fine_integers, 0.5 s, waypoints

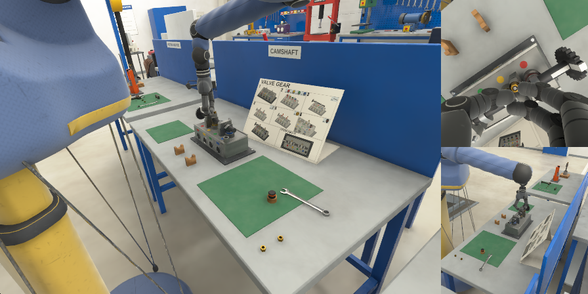R 640 -90 151, 1 0 -100, 91 41 0, 0, tips 0 -12 161, 15 14 162, -15 -1 156. Camera -250 -681 539, 75 46 -47, 48 -87 -10
63973,-8977,15146,17081,26298,6,0,0,-1185,16063,1517,1375,16189,-1517,-115,15579

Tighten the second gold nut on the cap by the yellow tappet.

63618,-8747,15014,20474,23771,1,43,0,-174,15165,1517,208,15495,-1517,214,15587
